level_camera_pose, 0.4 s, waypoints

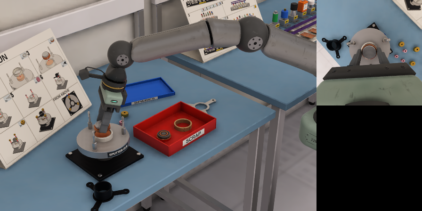R -177 828 1291, -30 95 -6, -22 0 98, 47. Base. Camera 1810, -1 51 86, 100 2 0
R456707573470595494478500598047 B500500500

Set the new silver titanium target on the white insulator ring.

R456708573470595494478499597037
